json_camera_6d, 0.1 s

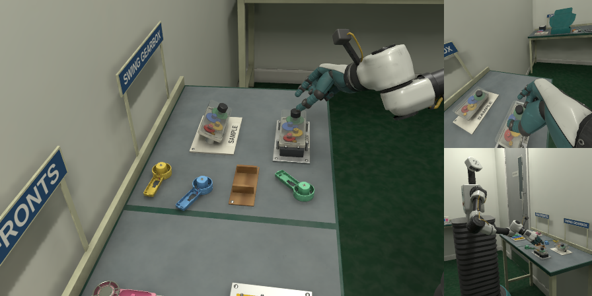R 178 -112 929, -66 56 49, 9 -60 80, 32, tips 15 15 124, 13 81 126, 6 43 74, -10 40 66, -22 39 60. Base. Camera 585, -5 -80 -60
{"arm": {"position": [0.178, -0.112, 0.929], "rotation": [-0.745, -0.569, -0.348, 0.085, -0.598, 0.797], "gripper": 0.032, "thumb": [0.015, 0.015, 0.124], "index": [0.013, 0.081, 0.126], "middle": [0.006, 0.043, 0.074], "ring": [-0.010, 0.040, 0.066], "little": [-0.022, 0.039, 0.060]}, "base": [0.000, 0.000, 0.000]}

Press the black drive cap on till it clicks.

{"arm": {"position": [0.177, -0.132, 0.912], "rotation": [-0.740, -0.574, -0.350, 0.086, -0.596, 0.798], "gripper": 0.032, "thumb": [0.015, 0.014, 0.124], "index": [0.014, 0.080, 0.125], "middle": [0.006, 0.043, 0.074], "ring": [-0.010, 0.040, 0.066], "little": [-0.021, 0.039, 0.059]}, "base": [0.000, 0.000, 0.000]}
